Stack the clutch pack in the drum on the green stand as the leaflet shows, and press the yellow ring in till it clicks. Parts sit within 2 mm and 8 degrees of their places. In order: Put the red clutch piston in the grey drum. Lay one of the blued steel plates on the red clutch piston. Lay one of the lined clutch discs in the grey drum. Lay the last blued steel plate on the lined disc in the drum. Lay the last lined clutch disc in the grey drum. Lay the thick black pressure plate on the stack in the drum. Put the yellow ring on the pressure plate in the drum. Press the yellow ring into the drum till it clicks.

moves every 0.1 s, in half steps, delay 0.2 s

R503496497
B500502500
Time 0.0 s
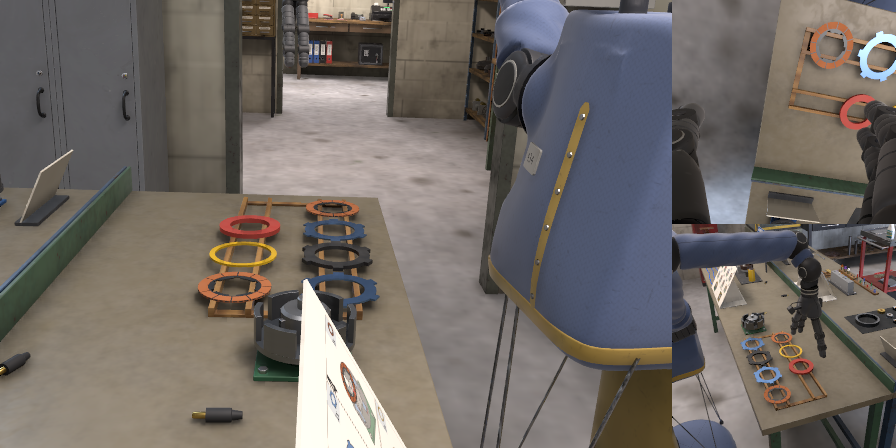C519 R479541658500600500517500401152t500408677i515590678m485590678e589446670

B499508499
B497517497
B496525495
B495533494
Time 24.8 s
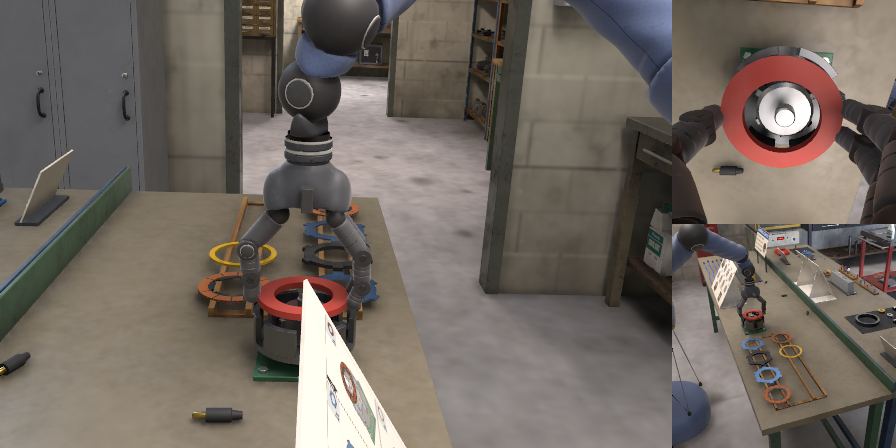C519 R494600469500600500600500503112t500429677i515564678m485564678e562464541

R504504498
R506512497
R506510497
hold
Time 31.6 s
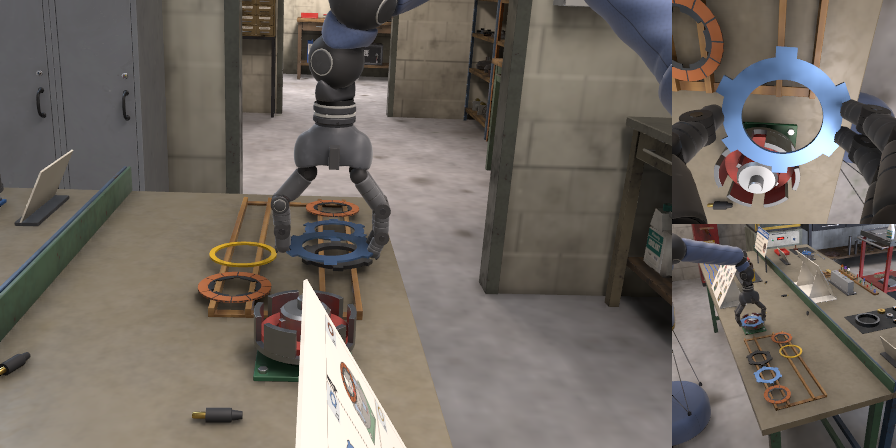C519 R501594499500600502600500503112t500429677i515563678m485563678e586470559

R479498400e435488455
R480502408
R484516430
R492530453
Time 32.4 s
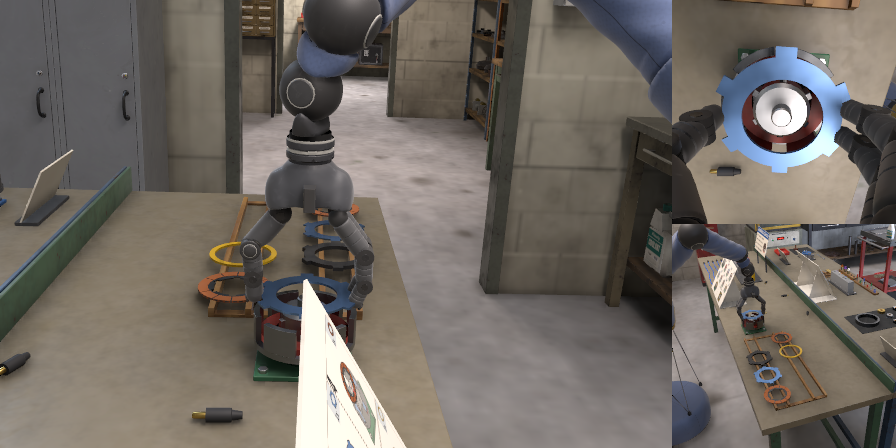C519 R495601469501600501600499503112t500429677i515563678m485563678e562464540

hold
hold
hold
R501498499t500507500i500496500m500494500
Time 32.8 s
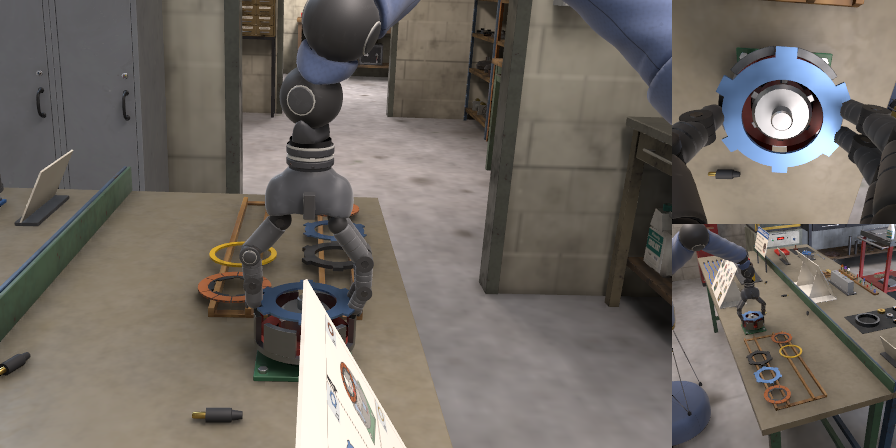C519 R495602469500600501600500503112t500429677i515563678m485563678e561465541

Rt500502500i500499500m500498500
Rt500499500i500501500m500501500
Rt500498500i500502500m500502500
Rt500497500i500503500m500503500
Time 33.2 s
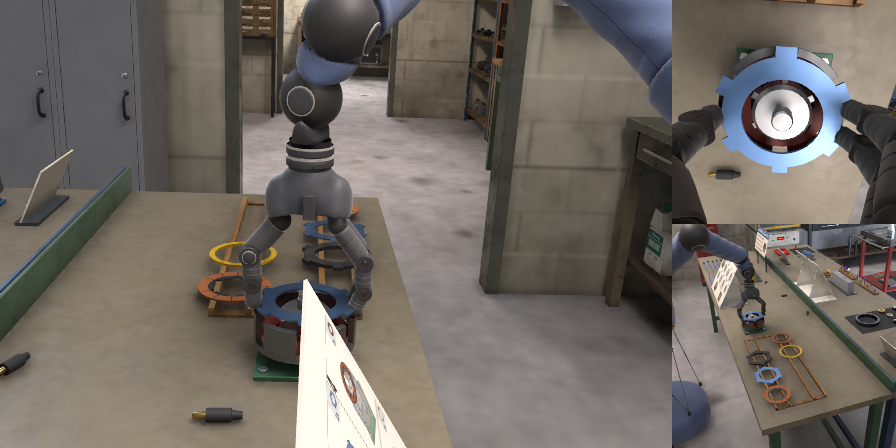C519 R495602469500600501600500503113t500428676i515564678m485564678e561465541

Rt500495500i500508500m500508500
Rt500498500
hold
Rt500502500
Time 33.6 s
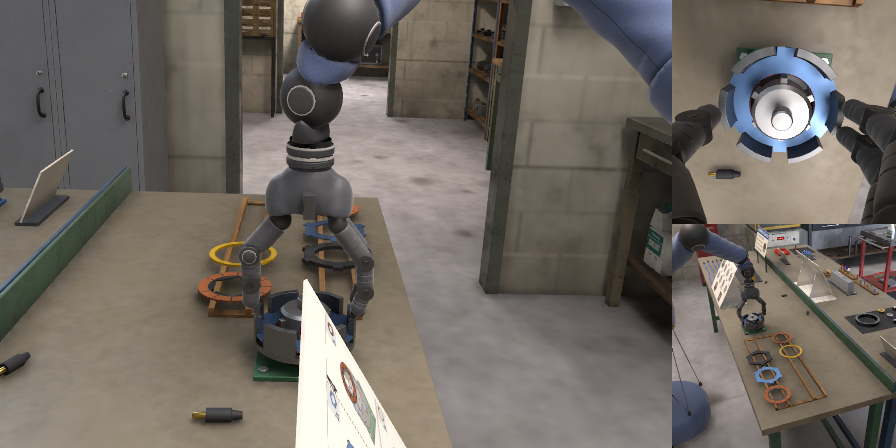C519 R495602469500600501600500503123t500424676i515569678m485569678e561465541

hold
hold
hold
R497478506t500499500i500502500m500502500
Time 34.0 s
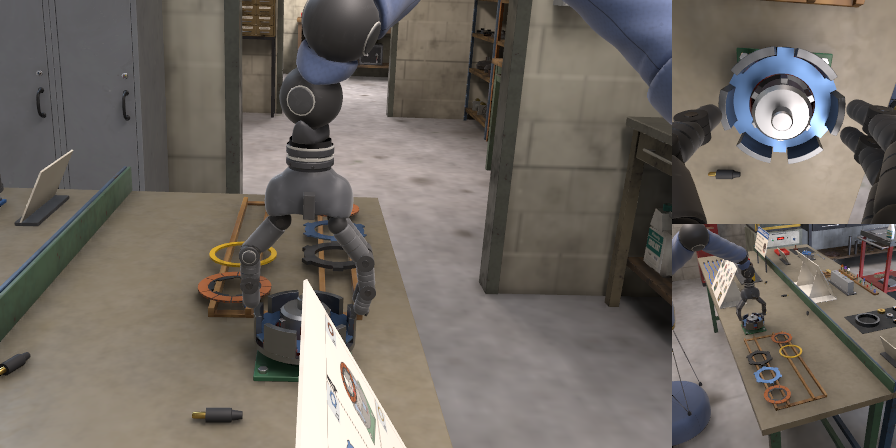C519 R495602469500600501600500503124t500426676i515572678m485572678e561465541

R489460517
R473464543i500501500m500501500
R460482567e516516527
R448494583
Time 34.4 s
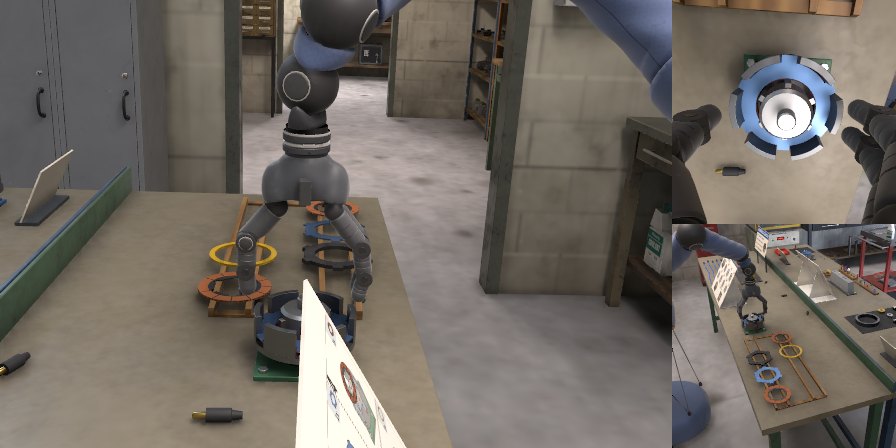C519 R493597472500600500600500503126t500425676i515573678m485573678e563464541

R447502587
R447508585
R448514583
R448522583
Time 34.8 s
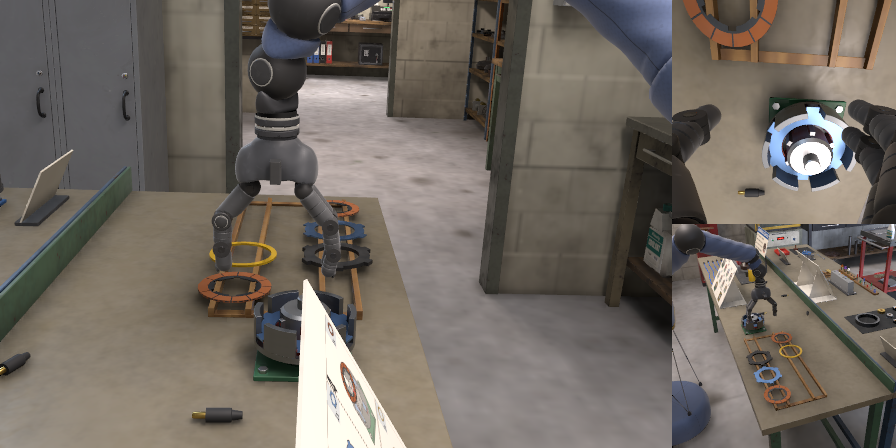C519 R482597490501600500600499503126t500425676i515573678m485573678e566466546

R451530580
R456536572e481538515
R462534563500502503500e479536513
R470530552e482528507
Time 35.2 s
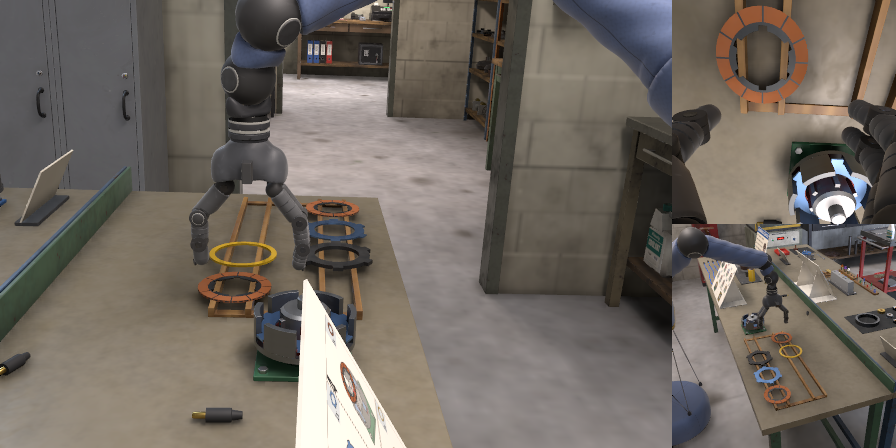C519 R470603507501600500600499503126t500425676i515573678m485573678e564470547

R477520539e483520503
R488510519e487516502
Re492508500
hold
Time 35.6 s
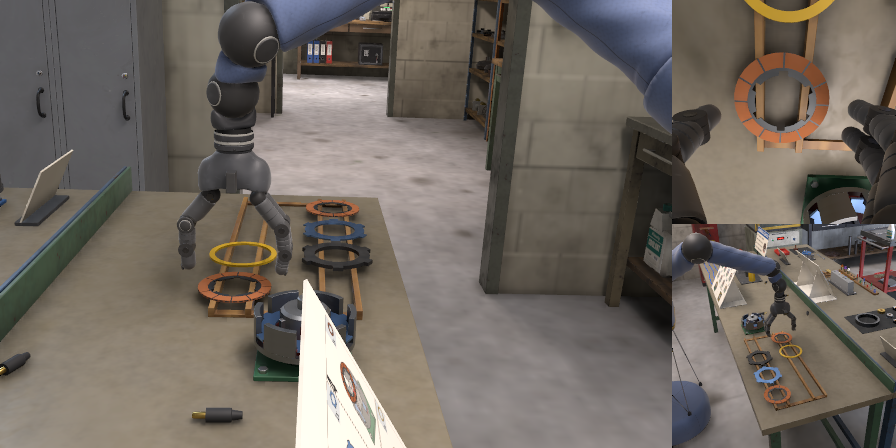C519 R464609518500600499600500502126t500425676i515573678m485573678e560476549

hold
R503514497
R503530497503498500500
R504536498
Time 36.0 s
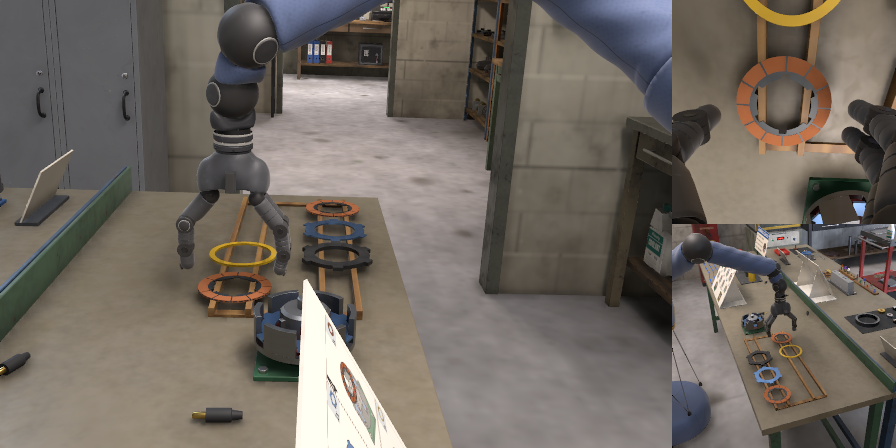C519 R464609518500600499600500502126t500425676i515573678m485573678e560476549

R503532497
R503524497
R503516497t500505500i500496500m500497500
R504508498t500506500m500496500
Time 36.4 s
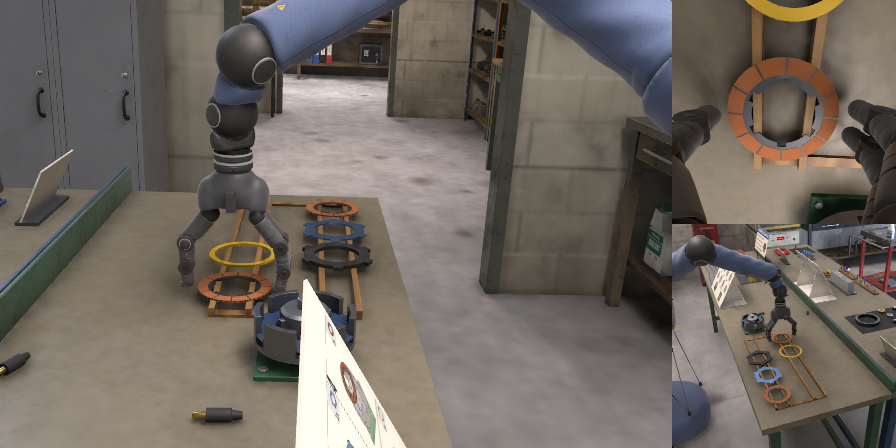C519 R464617518500600501600500503126t500425676i515573678m485573678e557479549

Ri500495500m500496500
Rt500501500i500495500m500496500
Rt500497500i500495500m500496500
Ri500495500m500495500
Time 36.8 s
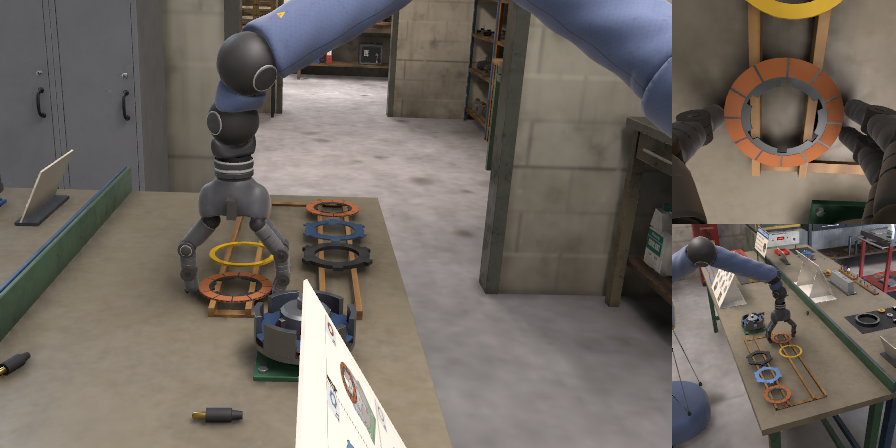C519 R464619518500600501600500503117t500430676i515569678m485570678e557480549

Ri500495500m500495500
Ri500495500m500495500
Ri500495500m500495500
Ri500495500m500495500
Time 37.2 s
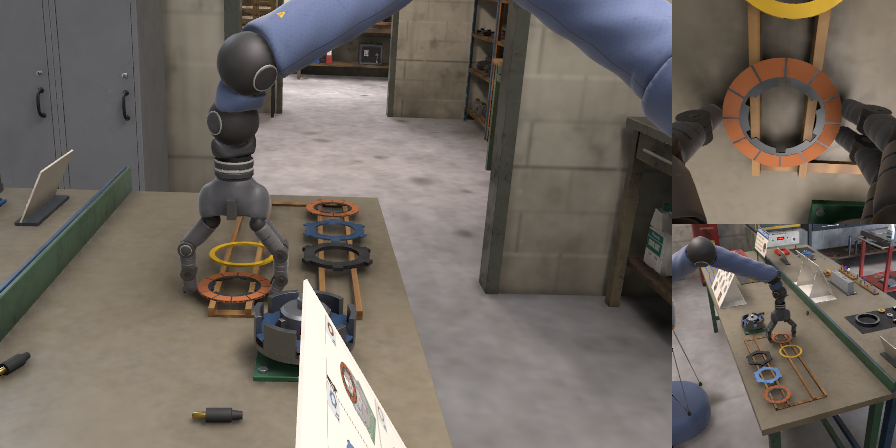C519 R464619518500600501600500503114t500427676i515563678m485564678e557480549

Ri500501500m500495500
Rt500505500i500499500m500499500
Rt500509501i500497500m500499500
R501494499t500512501i500494500m500496500
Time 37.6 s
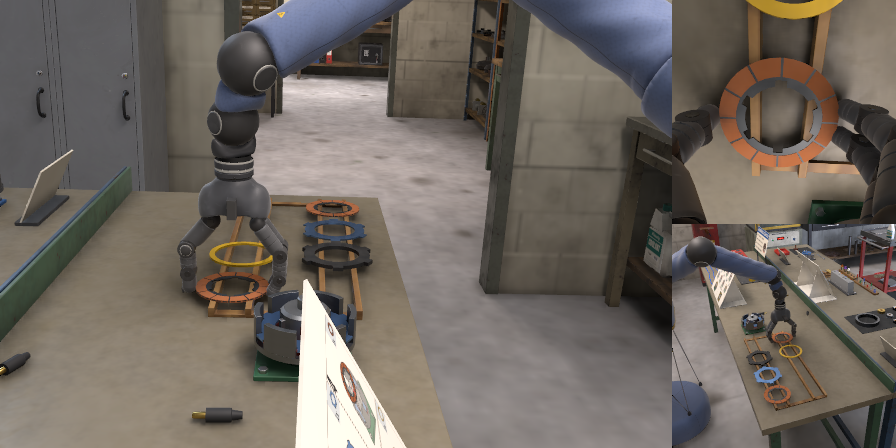C519 R464619518500600501600500503113t500426676i515561678m485560678e557480549

R501478499i500493500m500493500
R503456497
R503426497e518478498
R504408493
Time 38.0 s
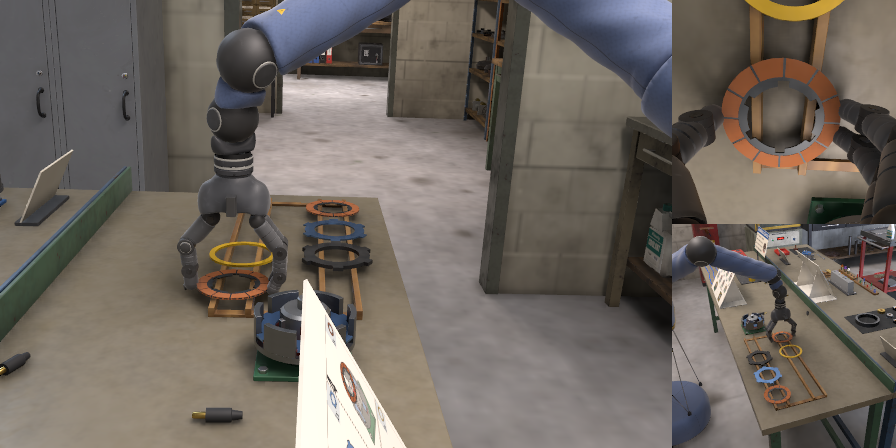C519 R464615518500600500600500503110t500429676i515561678m485561678e558478549

R515408473
R530420448
R546448425
R556476412
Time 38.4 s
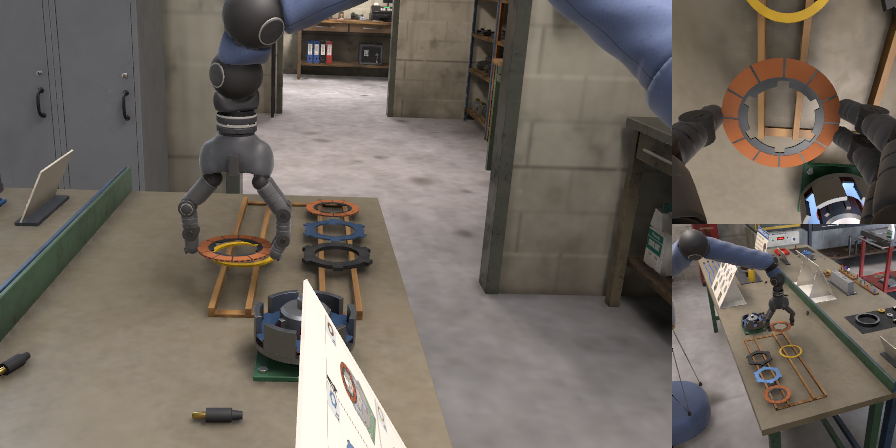C519 R466600515499600501600501503110t500429676i515561678m485561678e563472548

R562492407e506496500
R562494404
R562496404
R562494404
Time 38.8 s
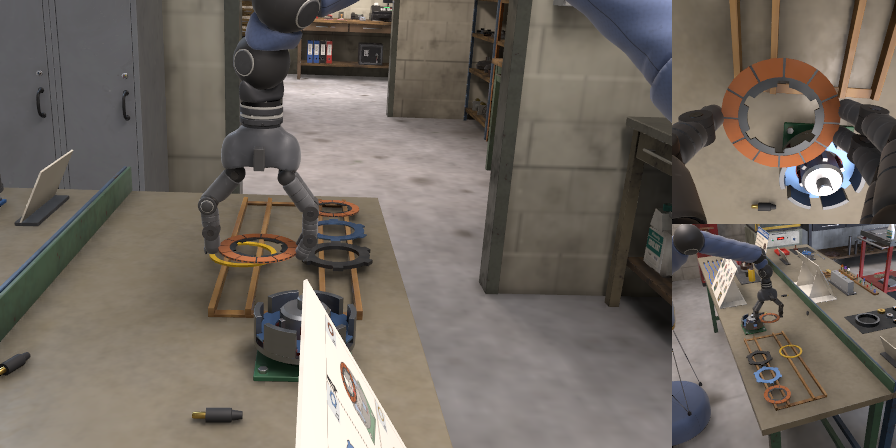C519 R478595497499600501600501503110t500429676i515561678m485561678e567467547

R559494407
R555498414497500500500
R544514431
R530530454e476520499
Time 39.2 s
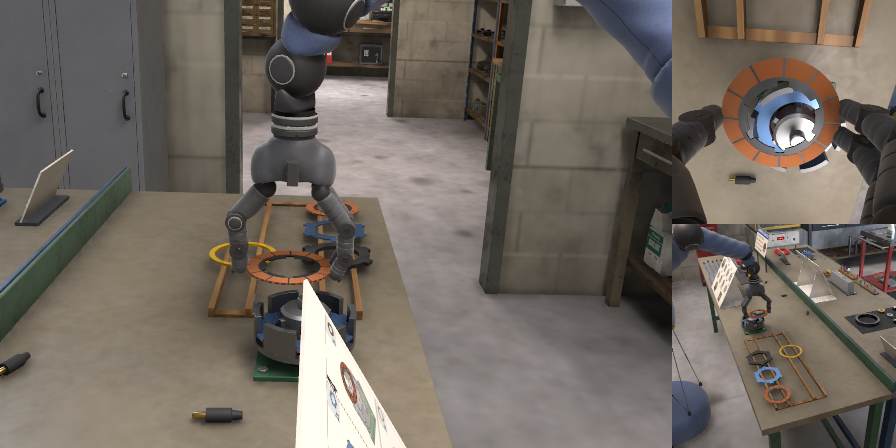C519 R490594478499600502600501503110t500429676i515561678m485561678e566463543

R515536476
R505530491
R503514497
hold
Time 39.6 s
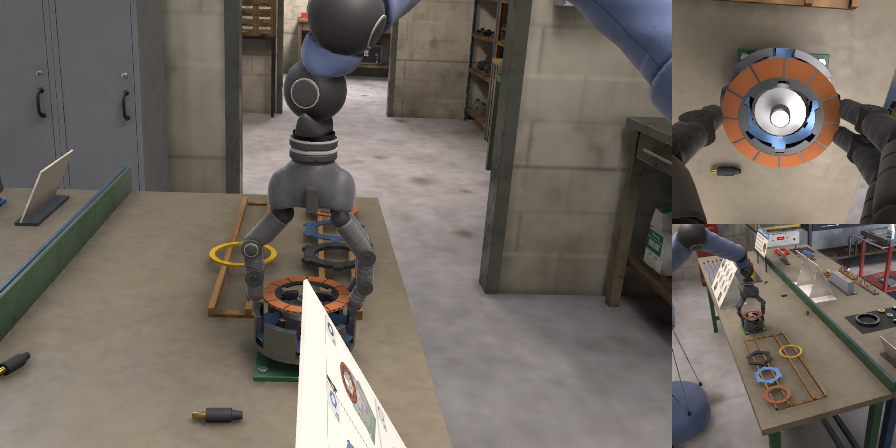C519 R495601470499600501600501503110t500429676i515561678m485561678e562464541

R503496497
hold
hold
R501498499500502500500
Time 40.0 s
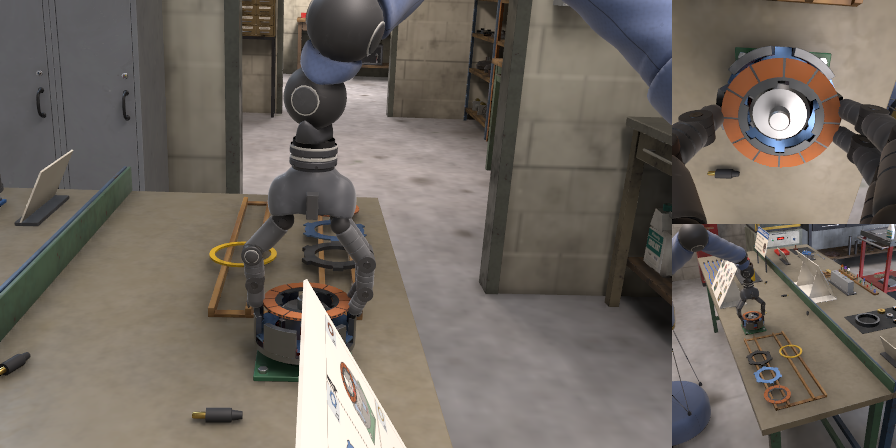C519 R495602469499600500600501503110t500429676i515561678m485561678e561465541

R499500499
R499500499500502500500
hold
hold
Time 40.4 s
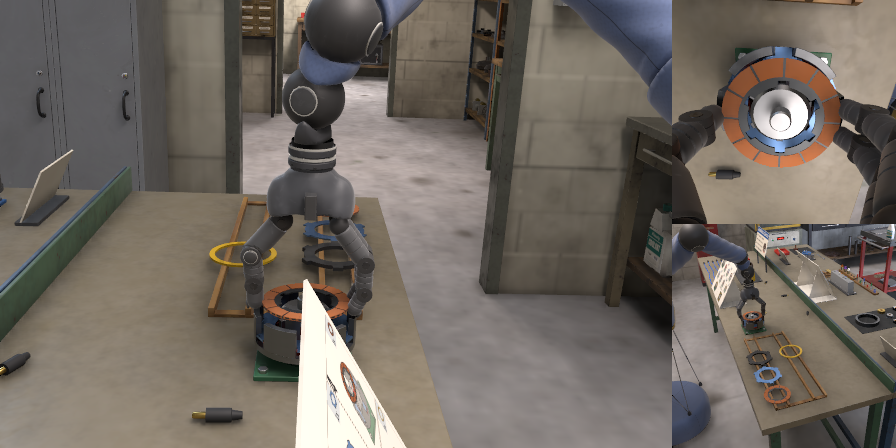C519 R495602469500600500600500502110t500429676i515561678m485562678e561466541

hold
hold
Rt500504500i500496500m500496500
Rt500501500i500500501m500500501
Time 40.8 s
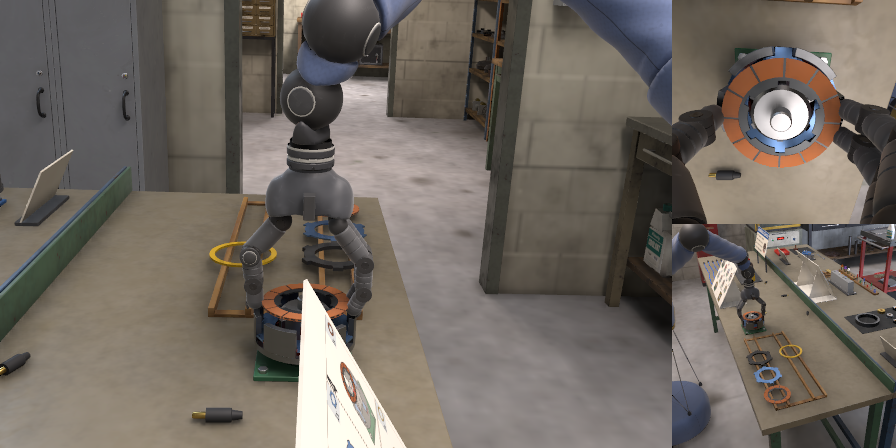C519 R495603469500600500600500502110t500429676i515561678m485562678e561466541

Rt500499500i500502500m500502500
Rt500497500i500503500m500503500
Rt500496500i500504500m500504500
Rt500494500i500511500m500510500
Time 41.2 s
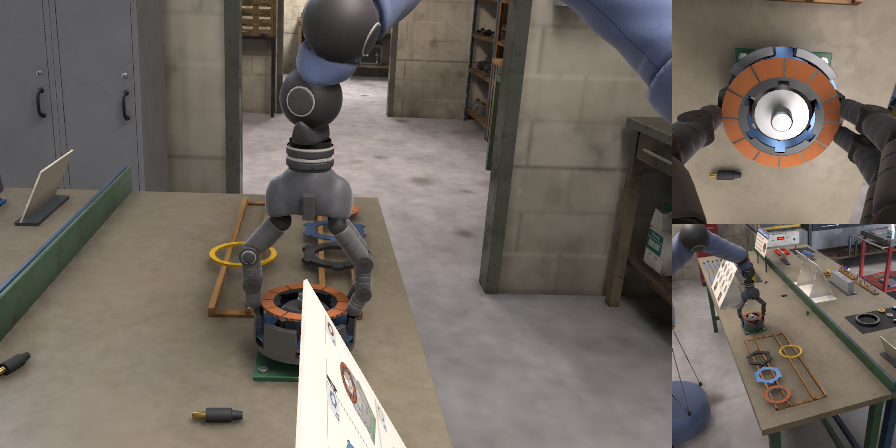C519 R495602469500600500600500502113t500427676i515563678m485563678e561466541

Rt500499500
Ri500506500
Rt500503501i500501500
hold
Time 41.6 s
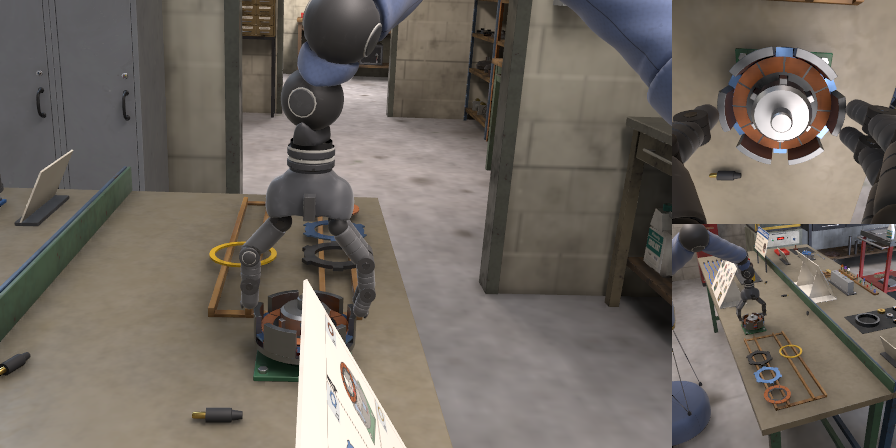C519 R495603470500600500600500502126t500423676i515572678m485572678e561466541

hold
hold
R504476507t500499500i500501500
R505456521
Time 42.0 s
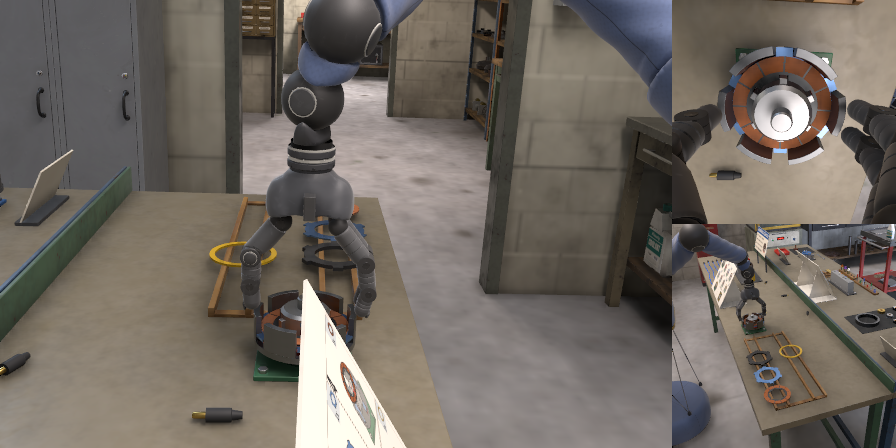C519 R495603469500600500600500502125t500426677i515573678m485573678e561466541

R508460555
R510480587e555522555
R511496607e558534564
R511500610e558534558
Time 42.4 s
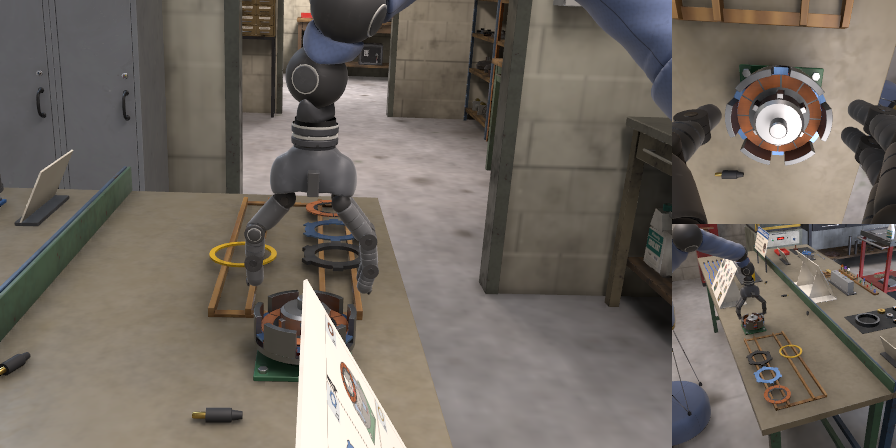C519 R496596478499600500600501502126t500425677i515573678m485573678e568464545

R511502610e558534552
R511504607e555536550
R512508609e552538547
R511510610e548540543
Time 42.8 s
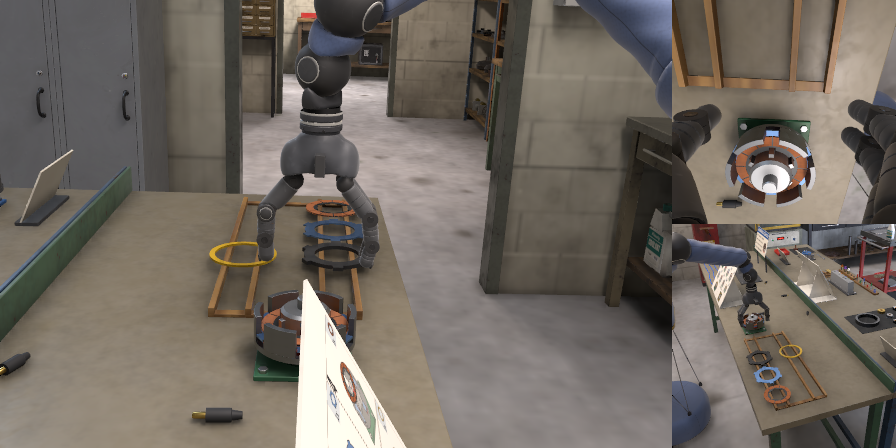C519 R497597501499600499600501502126t500425677i515573678m485573678e581471558

R511512610503498500500e543542539
R511512610e543540536
R511512610e539516520
R512512609e531500508
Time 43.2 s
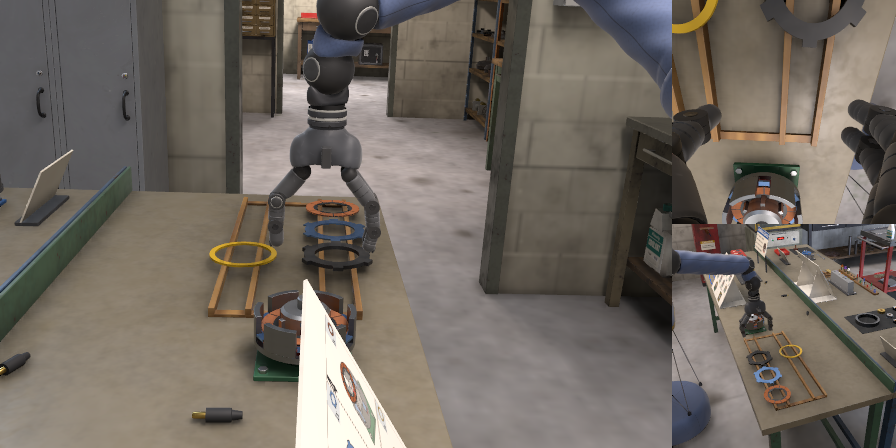C519 R499600525500600499600500503126t500425677i515573678m485573678e593479568

R512512609e530504509
R511512610503500500500e526520516
R511512613
R511512613
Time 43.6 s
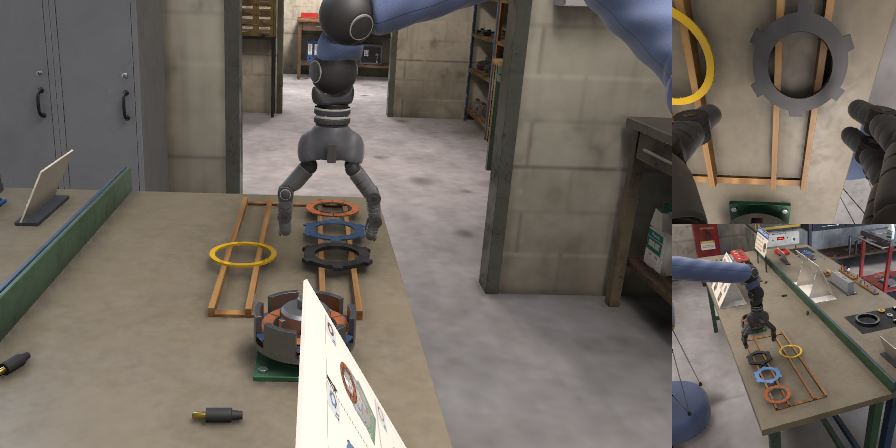C519 R501603548500600499600500503126t500425677i515573678m485573678e602482572

R512512611
R511512607
R511512602
R511508593
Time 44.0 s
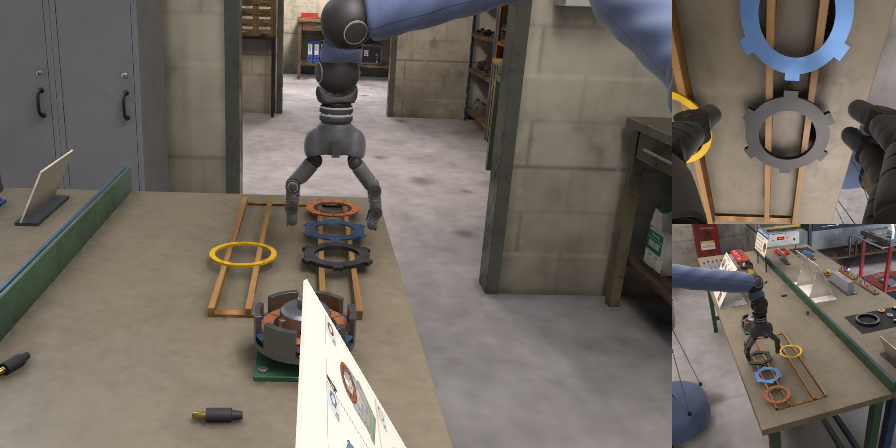C519 R503606572500600499600500503126t500425677i515573678m485573678e608487576

R507504576
R506502558
R505500532
R504496510503500500500
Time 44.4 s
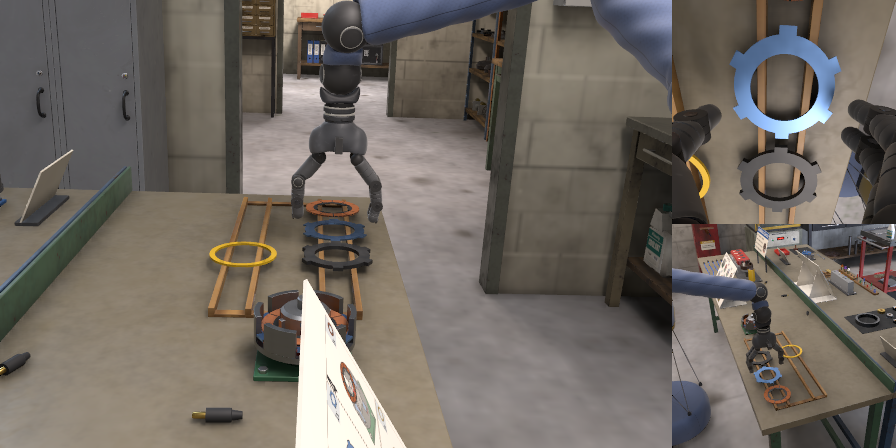C519 R504609590500600499600500503126t500425677i515573678m485573678e609489577

R501496499
hold
R500498497
R499512499
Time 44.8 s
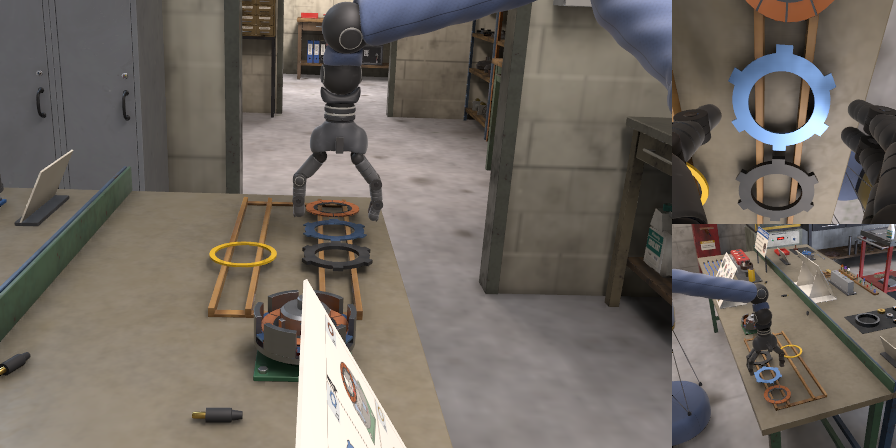C519 R505609593500600500600500503126t500425677i515573678m485573678e609489577

R497526500
R500534500
R501532499
R504524498
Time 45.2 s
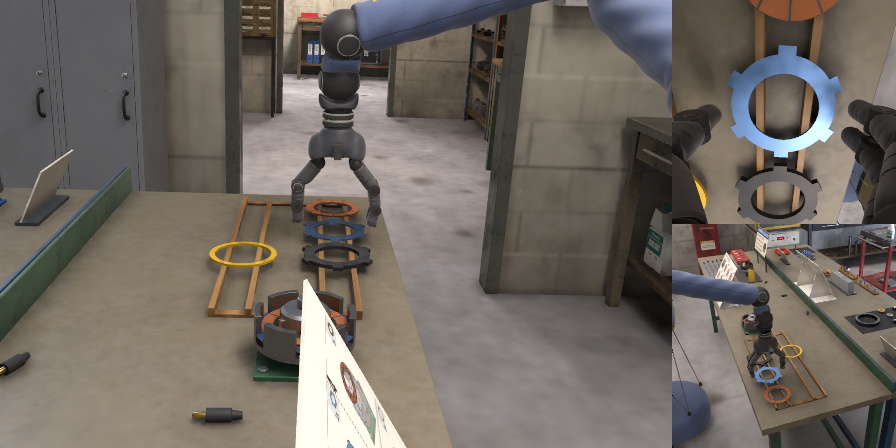C519 R504613593500600500600500503126t500425677i515573678m485573678e607491577

R503516497t500505500i500496500m500496500
R501506499i500495500m500495500
R501500499i500495500m500495500
Rt500502500i500495500m500495500
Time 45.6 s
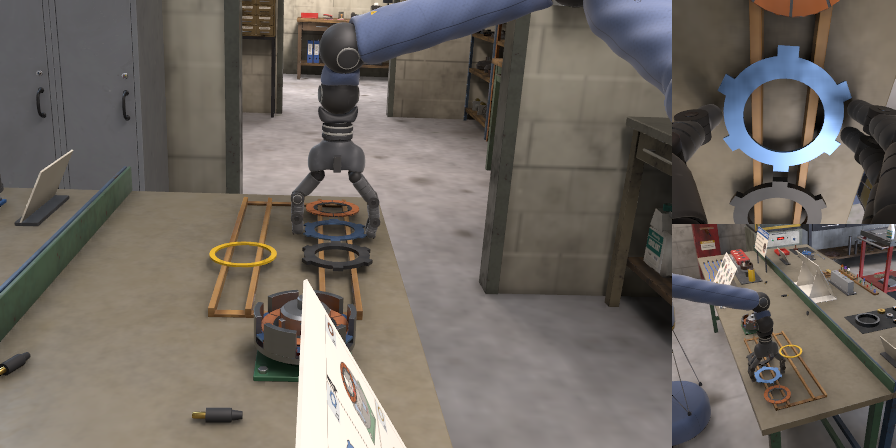C519 R504619593500600500600500503122t500427677i515572678m485571678e606494578

Rt500502500i500495500m500495500
Rt500497500i500495500m500494500
Rt500499500i500499500m500499500
Rt500504500i500498500m500498500
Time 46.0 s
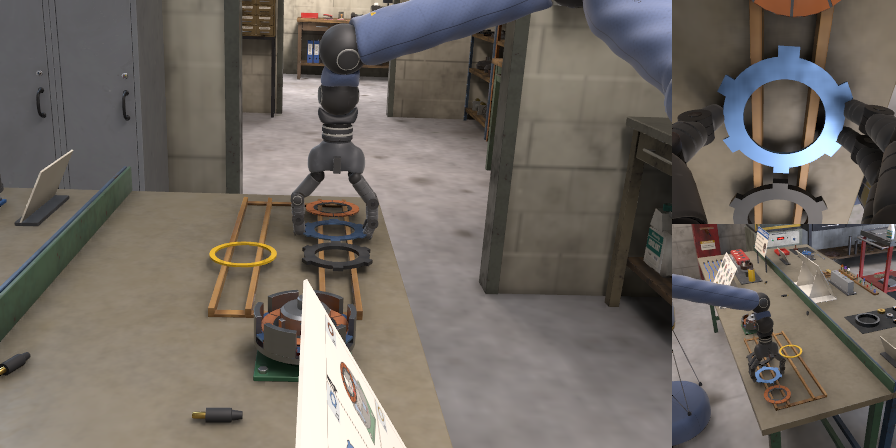C519 R504619593500600500600500503114t500429677i515566678m485566678e606494578

Rt500509501i500496501m500497501
Rm500496501
R503496497t500509501i500493501m500493501
hold
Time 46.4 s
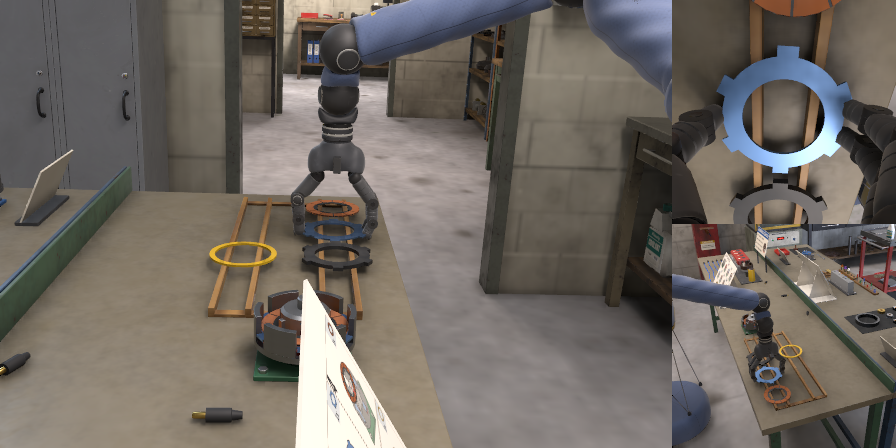C519 R504619593500600500600500503113t500430677i515565678m485565678e606494578

hold
R503478494i500493500
R501460487
R498442465e500482492
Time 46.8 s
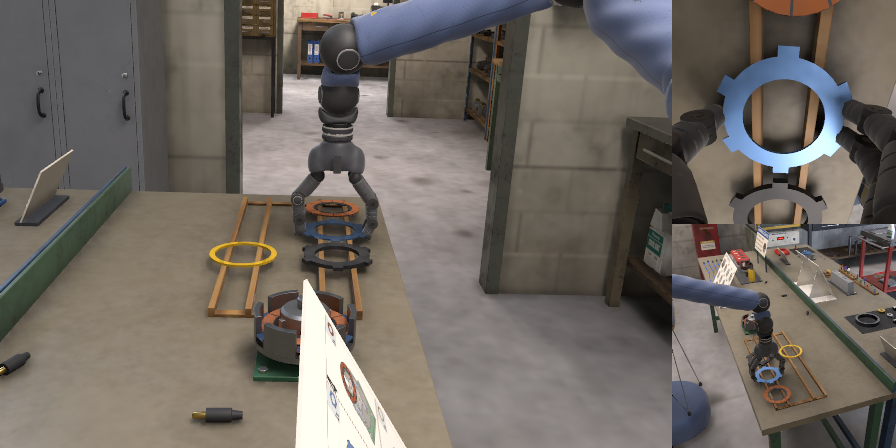C519 R504619593500600500600500503112t500430677i515565678m485565678e606494578

R497440439e498480490
R495450415e493480490
R492466401e486482489
R493476394e480486489
